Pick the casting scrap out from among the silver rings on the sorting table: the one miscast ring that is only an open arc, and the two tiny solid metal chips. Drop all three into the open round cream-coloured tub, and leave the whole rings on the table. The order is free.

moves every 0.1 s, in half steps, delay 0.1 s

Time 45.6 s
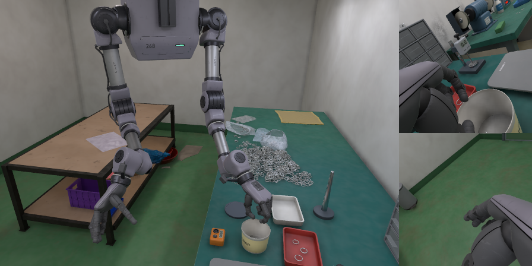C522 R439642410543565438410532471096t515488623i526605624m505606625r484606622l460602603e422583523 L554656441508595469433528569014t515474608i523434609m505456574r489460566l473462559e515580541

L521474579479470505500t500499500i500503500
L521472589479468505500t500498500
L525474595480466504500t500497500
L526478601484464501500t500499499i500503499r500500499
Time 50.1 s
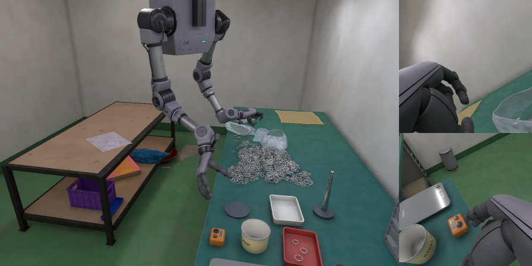C522 R522642470565565461430532436096t515488623i526605624m505606625r484606622l460602603e459583566 L597643656564571528432570478010t516471609i522437610m505456574r489460566l473462559e506573679

hold
L502502500503500503500
L504506499508500507500
L510512498513500514500
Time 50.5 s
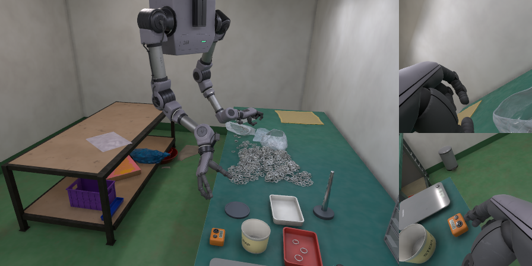C522 R522642470565565461430532436096t515488623i526605624m505606625r484606622l460602603e460583566 L598643656563572529431569479010t516471609i522437610m505456574r489460566l473462559e507573678

L514522497514500519500
L518544498509496525500
L520560498499490525500
L515558495487482515500
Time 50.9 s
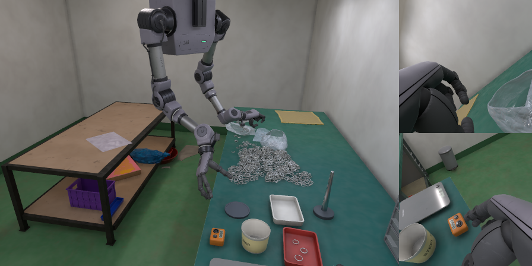C522 R522642470565565461430532436096t515488623i526605624m505606625r484606622l460602603e460583566 L600650656552578536422560482010t516471609i522437610m505456574r489460566l473462559e511576674

L507544496479478505500
L502532500475476497500
L502522502472476494500
L502516502470476492500
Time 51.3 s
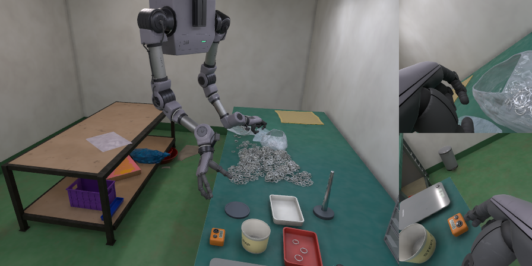C522 R522642470565565461430532436096t515488623i526605624m505606625r484606622l460602603e460583566 L602660655545585529426553458010t516471609i522437610m505456574r489460566l473462559e515579668

L500512502472476492500
L500508502472476492500
L500506500470478492500
L500506502470480494500
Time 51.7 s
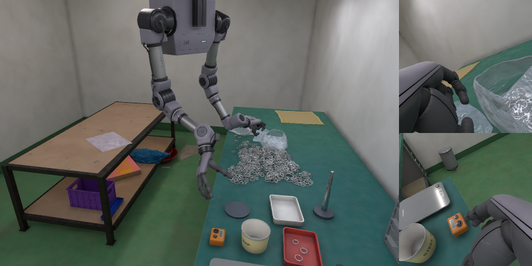C522 R522642470565565461430532436096t515488623i526605624m505606625r484606622l460602603e460583566 L602662655546587517438545436010t516471609i522437610m505456574r489460566l473462559e516579666

L499510504469482499500
L501514504466486501500
L501516504464492504500
L501518504464496506500
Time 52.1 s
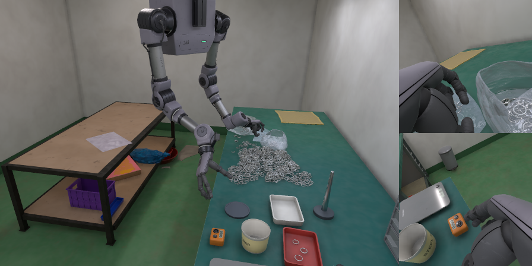C522 R522642470565565461430532436096t515488623i526605624m505606625r484606622l460602603e460583566 L602665655545590500446527420010t516471609i522437610m505456574r489460566l473462559e515578669

L503518503466500505500
L502518502469502507500
L502514502473504508500
L500510502481504506500
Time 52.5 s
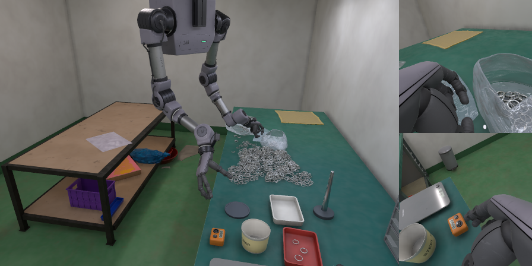C522 R522642470565565461430532436096t515488623i526605624m505606625r484606622l460602603e460583566 L602669655540589479445506417010t516471609i522437610m505456574r489460566l473462559e516576675

L502506502486504503500
hold
hold
hold
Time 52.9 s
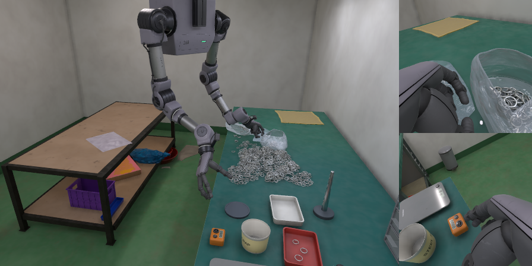C522 R522642470565565461430532436096t515488623i526605624m505606625r484606622l460602603e460583566 L603669655539588473443500418010t516471609i522437610m505456574r489460566l473462559e516576677

hold
hold
hold
L500500498
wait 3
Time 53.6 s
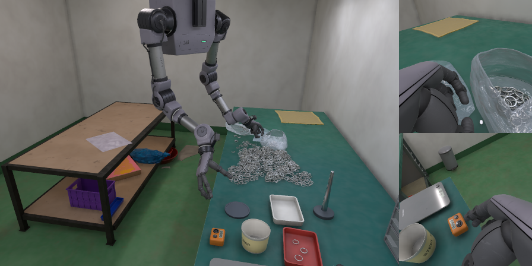C522 R522642470565565461430532436096t515488623i526605624m505606625r484606622l460602603e460583566 L602669655539588473443500418010t516471609i522437610m505456574r489460566l473462559e516576677

L500504500503500505500t500498500i500502500
L500510498506500511500t500498499i500502499r500499499
L503516497512500516500t501495498i500505498m500500498r500499498l500500499
L505522497515498521500t500500499i500501500m500500501r500499500l500500501
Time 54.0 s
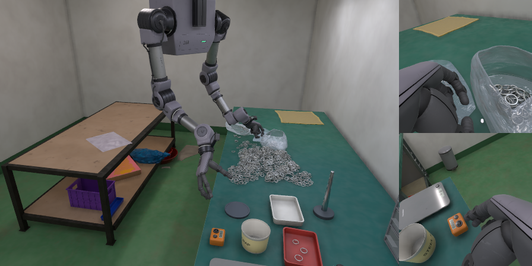C522 R522642470565565461430532436096t515488623i526605624m505606625r484606622l460602603e460583566 L602672655533592478443500418006t516468608i522439609m505456573r489460565l473462559e518577674

L507524494518498527500t500497499i500503499m500500499r500500499l500500499
L509524492519500529500t499501501i500498501m500500501r500500501l500500501
L512522489518500527500
L514518489518500525500t500502501
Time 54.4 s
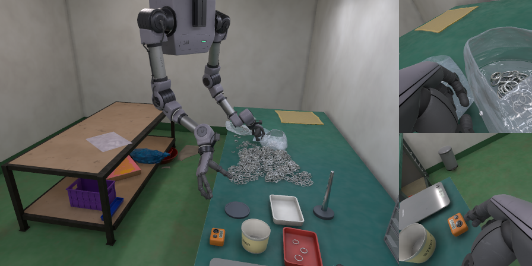C522 R522642470565565461430532436096t515488623i526605624m505606625r484606622l460602603e460583566 L603676654516598488443500418004t515467608i522440609m505456574r489460565l473462559e524580666

L514512489515500521500
L512506491512500518500
L509502494509500512500
L507502496506500507500
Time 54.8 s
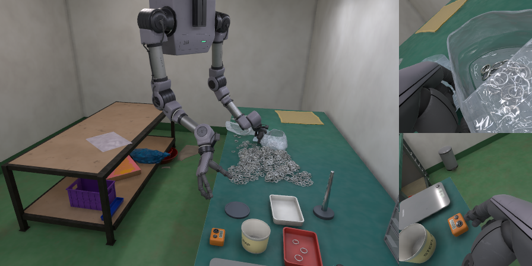C522 R522642470565565461430532436096t515488623i526605624m505606625r484606622l460602603e460583566 L605679652502600498444499417007t516469608i522438609m505456574r489459566l473462560e531582659

L503502497503500503500
hold
hold
hold
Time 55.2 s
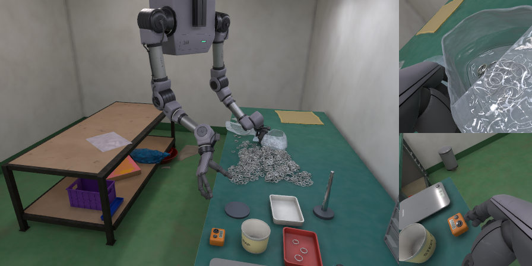C522 R522642470565565461430532436096t515488623i526605624m505606625r484606622l460602603e460583566 L606679652500600500443500418007t516469608i522438609m505456574r489459566l473462560e532582658

hold
hold
hold
hold
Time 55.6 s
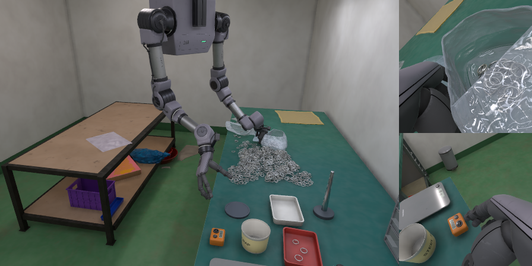C522 R522642470565565461430532436096t515488623i526605624m505606625r484606622l460602603e460583566 L606679652500600500443500418007t516469608i522438609m505456574r489459566l473462560e532582658

L502502500
L502506500
L502508500
L500508500
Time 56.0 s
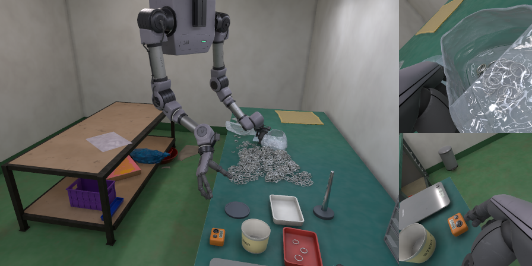C522 R522642470565565461430532436096t515488623i526605624m505606625r484606622l460602603e460583566 L606680652500600500443500418007t516469608i522438609m505456574r489459566l473462560e533582658

L500500500
hold
Li500500501
hold
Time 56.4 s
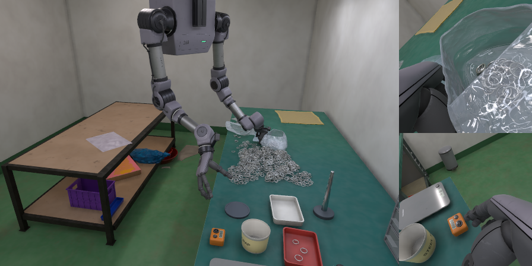C522 R522642470565565461430532436096t515488623i526605624m505606625r484606622l460602603e460583566 L606680652500600500443500418007t516469608i522438609m505456574r489459566l473462560e533582658

hold
hold
hold
Lt500499500i500499500
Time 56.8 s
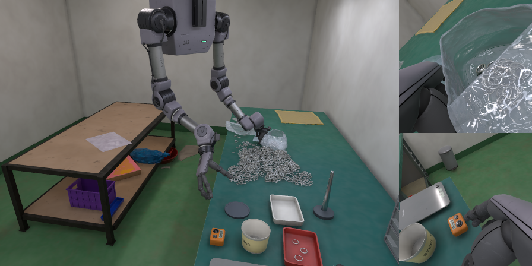C522 R522642470565565461430532436096t515488623i526605624m505606625r484606622l460602603e460583566 L606680652500600500443500418007t516469608i522439610m505456574r489459566l473462560e533582658

hold
L500500498
L498502498
Lt500499500i500501500
Lt500496500i500505500
hold
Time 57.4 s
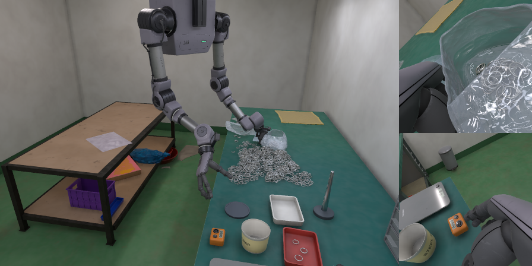C522 R522642470565565461430532436096t515488623i526605624m505606625r484606622l460602603e460583566 L606680652500600500443500418006t516468608i522438609m505456574r489459566l473462560e533582658

Lt500496500i500505500
Li500505500
L498504500t500498500i500505500
Lt500497500i500505500
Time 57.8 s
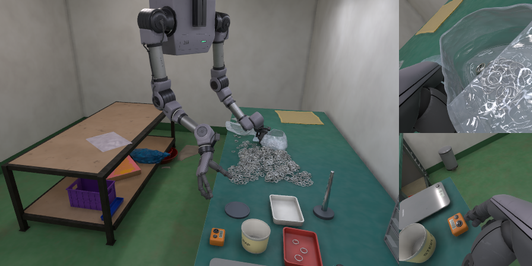C522 R522642470565565461430532436096t515488623i526605624m505606625r484606622l460602603e460583566 L606680652500600500443500418000t516464608i522445609m505456574r489459566l473462560e533582658

Li500505500
L498502498t500500499i500501499
Lt500498499i500503498m500500498r500500498l500500498
Lt500497499m500500497r500500497
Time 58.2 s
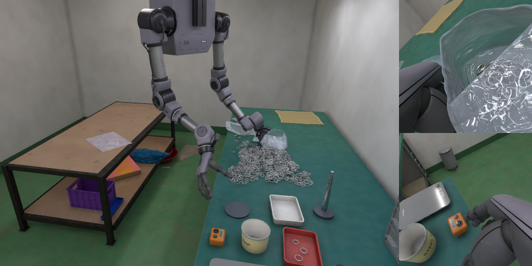C522 R522642470565565461430532436096t515488623i526605624m505606625r484606622l460602603e460583566 L606680652500600500443500418000t516463608i521446609m505456574r489459566l473462559e533582658

Lm500500497r500500497l500500497
Lm500500497r500500497
hold
Lm500500498l500499498
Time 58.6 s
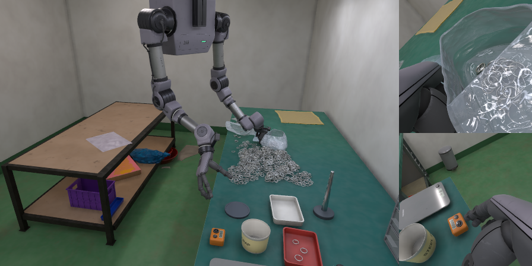C522 R522642470565565461430532436096t515488623i526605624m505606625r484606622l460602603e460583566 L606680652500600500443500418000t515463608i521446610m505456569r489459561l473462556e533582658

L498502500
L493496504500500498500
L485484507500498498500
L484466510499498494500
L489448504496502493500
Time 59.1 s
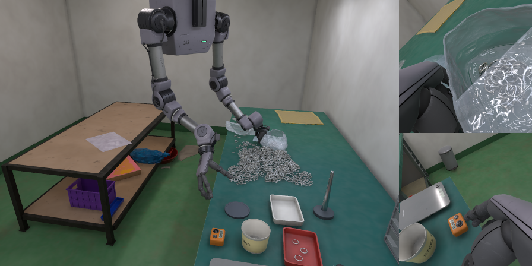C522 R522642470565565461430532436096t515488623i526605624m505606625r484606622l460602603e460583566 L604677652501600499444500417000t515463609i521447609m505456569r489459561l473461555e528581661

L499428494496508489500
L506418482495516485500
L516426468494524481500
L518440461495528479500
